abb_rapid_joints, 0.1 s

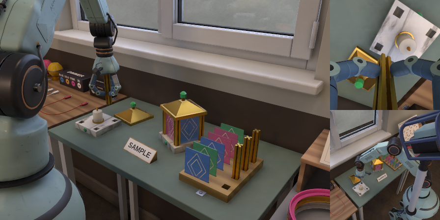R joints -32 37 93 -6 44 -54, 440 290 130, -1 -1 -100, -1 100 -1, 16, tips 0 -15 131, 15 8 132, -14 7 132. Torso joints 277. Base. Camera -244 -576 547, 69 60 -41, 65 -76 -1
MoveAbsJ [-32.4,37.1,93.0,-6.2,44.1,-53.8], vmax, fine, tool0;
g_MoveTo 16.0;
Set_thumb [0.0,-15.4,130.8];
Set_index [14.9,7.7,131.7];
Set_middle [-13.9,7.3,132.0];
Set_torso [276.7];
Set_base [0.0,0.0,0.0];

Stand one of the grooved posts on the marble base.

MoveAbsJ [-35.8,43.0,86.1,-6.5,44.9,-50.8], vmax, fine, tool0;
g_MoveTo 1.2;
Set_thumb [0.0,-12.3,128.8];
Set_index [6.0,4.7,125.7];
Set_middle [-3.9,4.2,125.0];
Set_base [-0.1,0.0,0.0];
